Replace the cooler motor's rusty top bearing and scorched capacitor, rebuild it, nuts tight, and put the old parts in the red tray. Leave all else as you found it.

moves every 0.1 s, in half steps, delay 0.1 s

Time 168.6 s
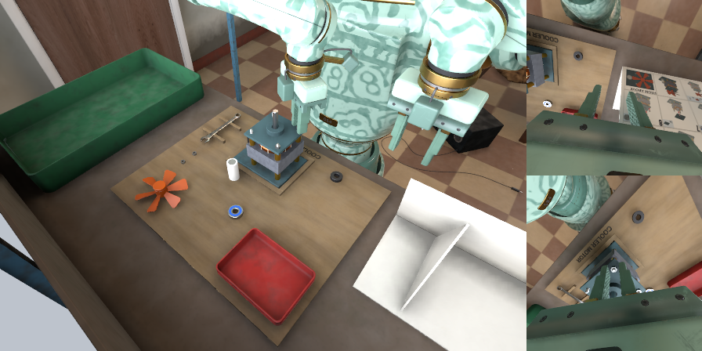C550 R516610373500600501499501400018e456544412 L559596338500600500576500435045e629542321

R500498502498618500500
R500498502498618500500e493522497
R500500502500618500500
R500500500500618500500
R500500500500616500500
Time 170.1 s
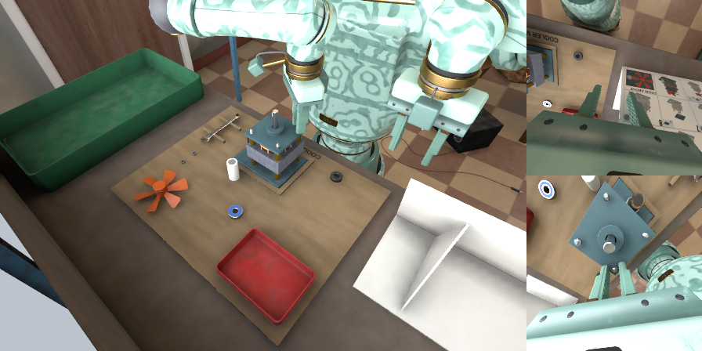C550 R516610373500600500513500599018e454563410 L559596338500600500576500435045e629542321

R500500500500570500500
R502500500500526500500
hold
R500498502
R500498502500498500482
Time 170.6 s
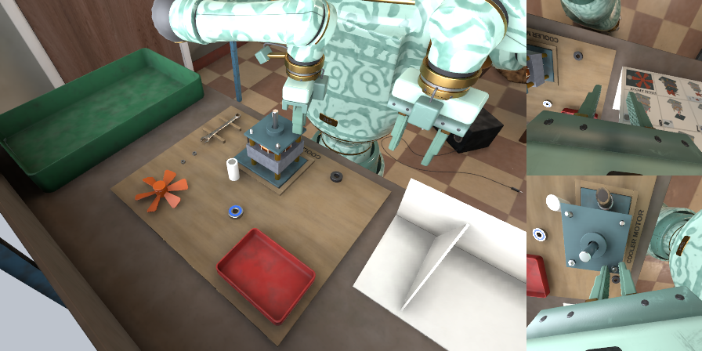C550 R516610373500600500534500594018e454565409 L559596338500600500576500435045e629542321

hold
hold
hold
R500500500500492500500
R500500500500452500500
R500500500500408500500
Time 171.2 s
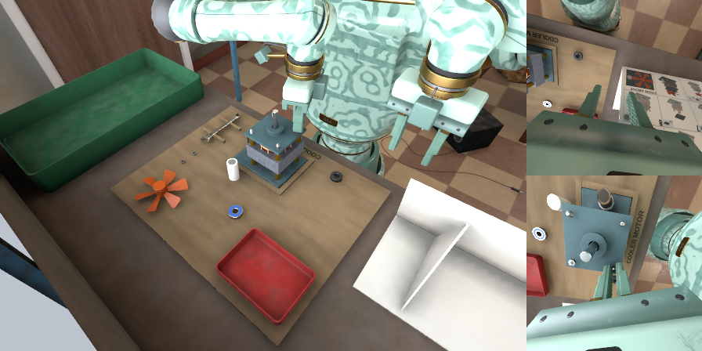C550 R516610373500600500519500598009e454564409 L559595338500600500576500435045e629542321

R500500500500386500500e497476505
R500500500500384500500
R500500500498384500500
R500500500498382500500
R500500500498382502500
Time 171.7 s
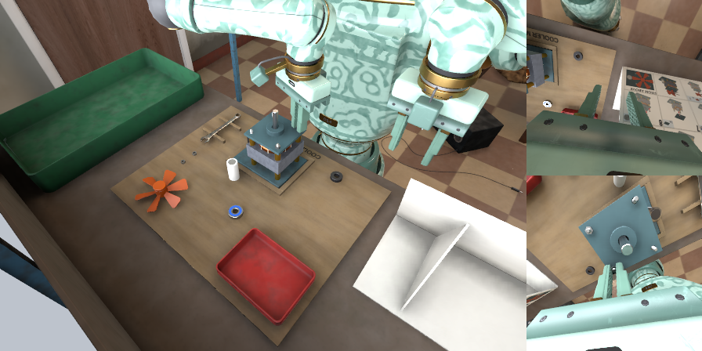C550 R516610373500600500423500564009e454556411 L559596338500600500576500435045e629542321

R500500500500382502500
R500500500500382500500
R500500500500382500500
R500500500500382500500
R500500500500384500500
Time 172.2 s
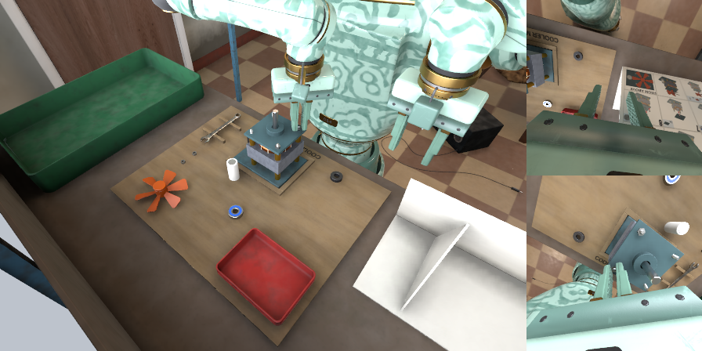C550 R516610373500600500404500471009e455549412 L559596338500600500576500435045e629542321

R500500500498382500500e504488501
R500500500498382500500
R500500500500382500500
R500500500500382500500
R500500500500382500500
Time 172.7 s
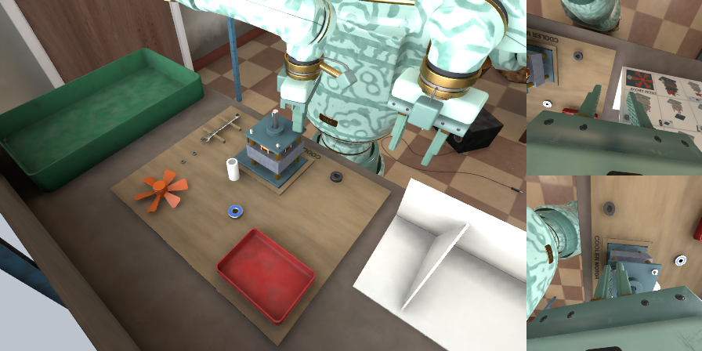C550 R516610373500600500481500402009e456545412 L559596338500600500576500435045e629542321

R500500500500382502500
R500500500498384502500
R500500500500382500500
R500500500500382500500
R500500500500382500500
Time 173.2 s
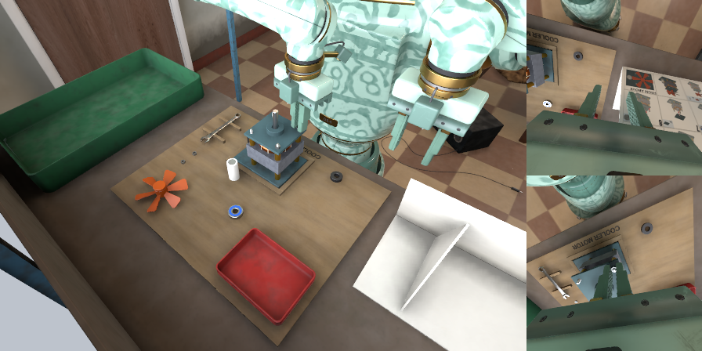C550 R516610373500600500579500438009e457541413 L559596338500600500576500435045e629542321

R500500500500382500500
R500500500500390500500
R500500500500432500500
R500502500498474500500
hold
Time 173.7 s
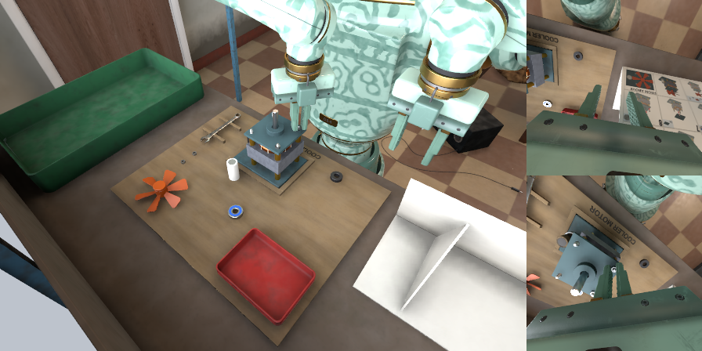C550 R516609373500600500598500518009e458539414 L559596338500600500576500435045e629542321

hold
R500502500500502500510
R500502500500502500509
hold
hold
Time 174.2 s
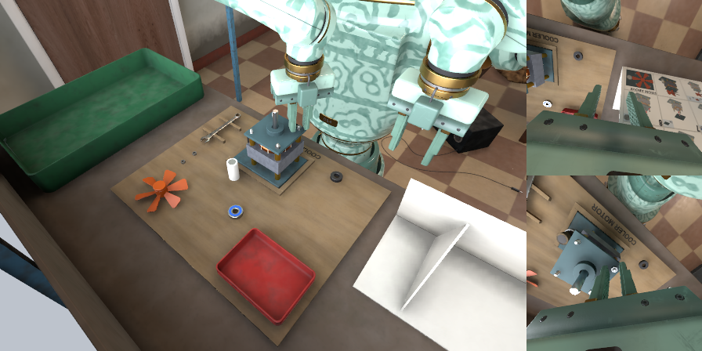C550 R516610373500600500598500519018e458539414 L559596338500600500576500435045e629542321

R500498502500508500500
R500498502500548500500
R500498502500592500500
R502500502500614500500
R502500500500618500500e495520495
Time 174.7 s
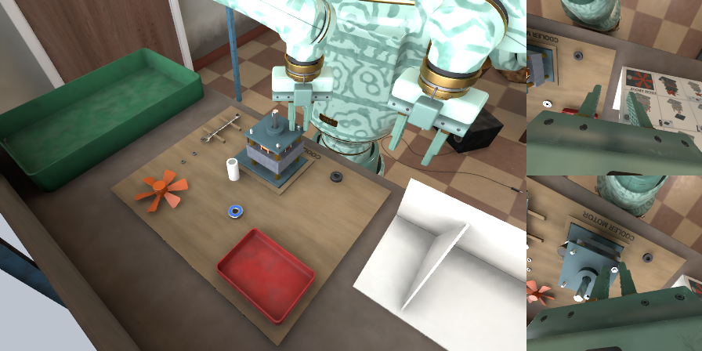C550 R516610373500600500596500474018e458540413 L559596338500600500576500435045e629542321

R500498500500618500500
R498498500500618500500
R500500502498618500500
R500500502498618500500
R500500502500618498500
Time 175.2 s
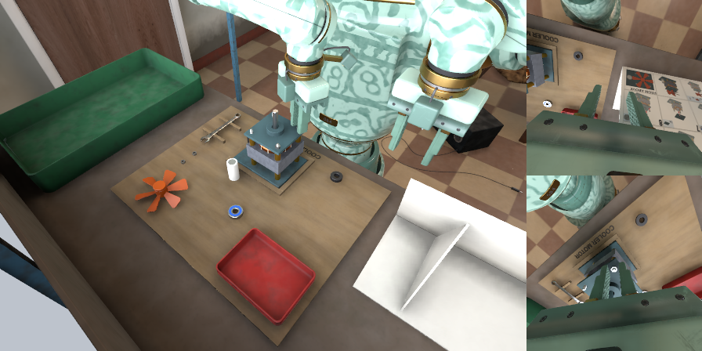C550 R516610373499600500521500402018e456544412 L559596338500600500576500435045e629542321

R500498500500616498500
R500498500500618500500
R502500500500618500500
R502500502500618500500
R500500502500618500500
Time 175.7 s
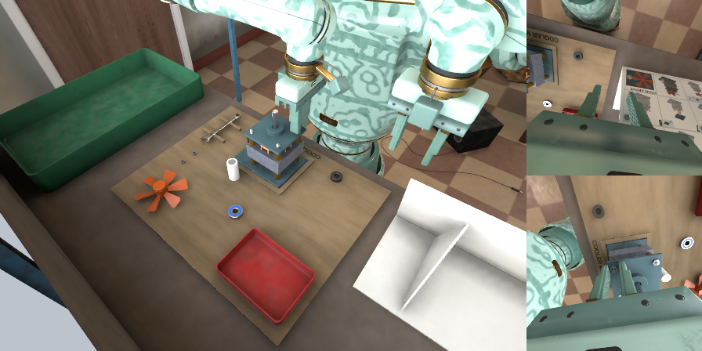C550 R516610373500600500416500445018e455548412 L559596338500600500576500435045e629542321

R498500500500618500500
R500498500500618500500e497526494
R502498502500616500500
R500500502500616500500
R500500500500618500500
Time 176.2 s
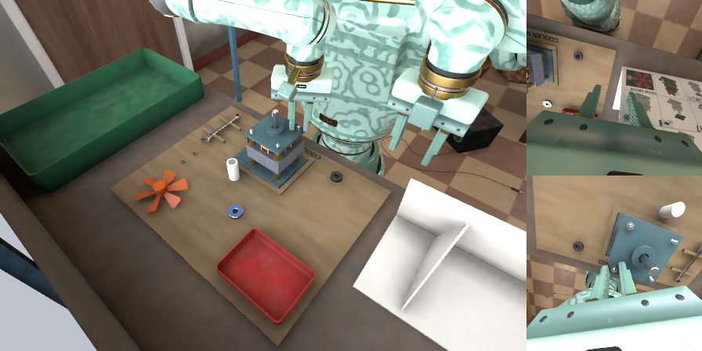C550 R516610373500600500408500539018e454555411 L559596338500600500576500435045e629542321

R500500502500618500500
R500500502500618500500
R500500502500618500500e501532494
R500498500500618500500
R500498500500608500500
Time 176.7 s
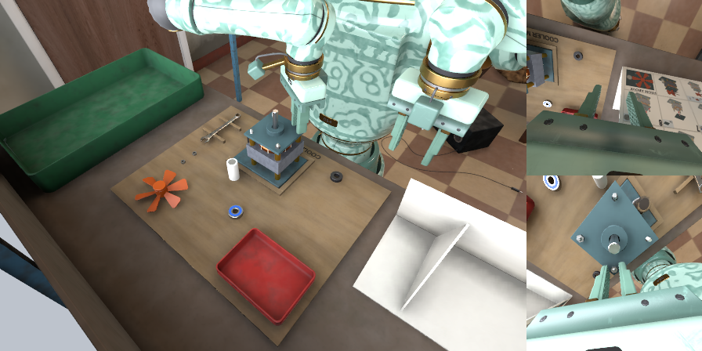C550 R516610373500600500492500600018e454562410 L559596338500600500576500435045e629542321

R502500502500568500500
R502500502500526500500
hold
hold
R500500502500498500482
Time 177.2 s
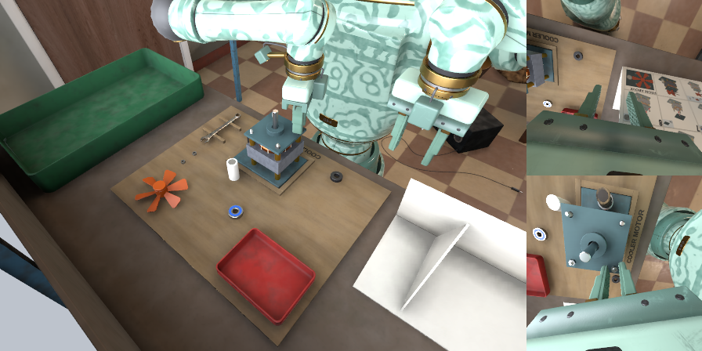C550 R516610373500600500534500594018e454564409 L559596338500600500576500435045e629542321

hold
hold
hold
R500500500500492502500
R500500500500454502500
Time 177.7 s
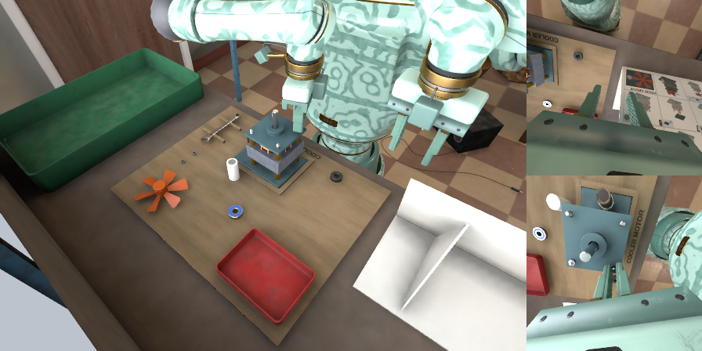C550 R516610373500600500531500595009e454564409 L559596338500600500576500435045e629542321

R500500500500412500500
R500500500500392500500
R500500500500388500500
R500500500500388502500
R500500500500388502500e501478504
